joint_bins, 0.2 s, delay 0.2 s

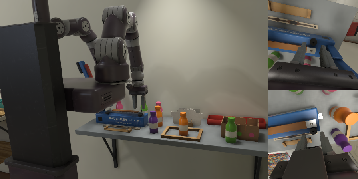R joints -10 37 42 73 0 28 9, 472 -118 122, 0 0 -100, 1 -100 0, 40. L joints -13 43 30 80 1 27 12, 472 93 123, -1 -1 -100, 0 100 -1, 40. Torso joints 824. Base. Camera -678 -599 472, 90 40 -20, 39 -92 -6

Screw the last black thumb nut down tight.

128 135 128 124 128 125 128 108 128 133 130 126 129 122 127 108 128 128 128 128
